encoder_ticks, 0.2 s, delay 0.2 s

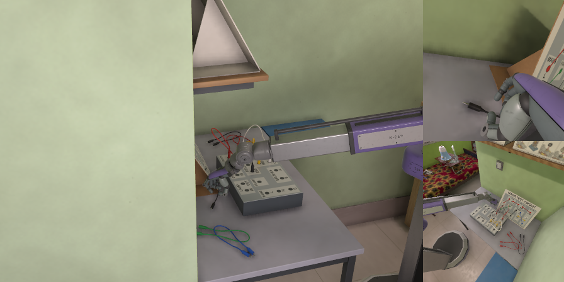R joints 44 77 260 -11 -43 29, 650 -576 842, 8 8 -99, 43 -90 -4, 9, tips 17 28 104, 18 68 105, 6 36 87, -9 31 78, -18 32 70. Torso joints 714. Base. Camera 1617 687 1928, -53 -71 -47, -80 60 0
2543,2921,260,1923,1564,2378,9,17,28,104,18,68,105,6,36,87,-9,31,78,-18,32,70,714,0,0,2048

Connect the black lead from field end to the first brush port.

2534,2905,271,1926,1581,2372,9,17,28,104,18,68,105,6,36,86,-9,31,77,-17,33,70,714,0,0,2048
